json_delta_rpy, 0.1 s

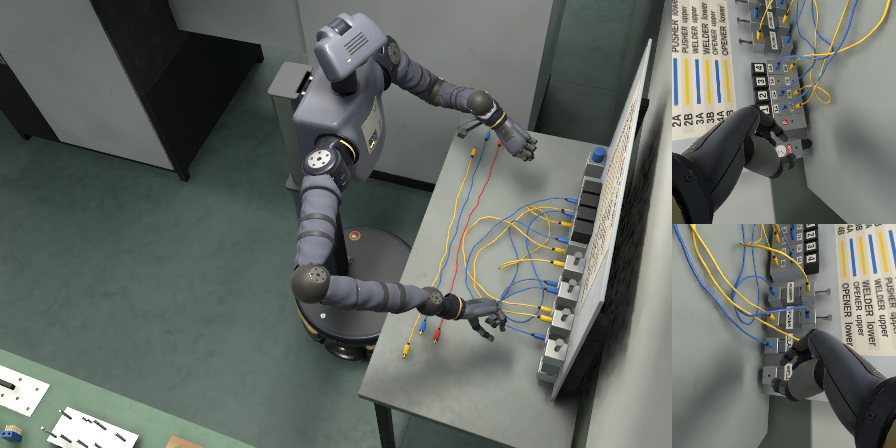R 572 -405 113, 61 -30 -73, 56 82 13, 12, tips 15 28 125, 15 65 126, 7 43 74, -10 40 66, -22 39 60. L 542 172 161, 58 39 -72, -56 83 0, 11, tips 16 -29 124, 15 -66 125, 6 -43 74, -10 -41 65, -21 -39 60. Base. Camera 582 -1163 1689, -27 50 -82, 94 34 -11

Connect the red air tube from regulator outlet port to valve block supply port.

{"right": {"position": {"x": -8.6, "y": 0.1, "z": 1.4}, "rotation": {"roll": -0.4, "pitch": 0.5, "yaw": -4.0}}, "left": {"position": {"x": -9.5, "y": 10.6, "z": -2.9}, "rotation": {"roll": 0.0, "pitch": 0.2, "yaw": 3.7}}}
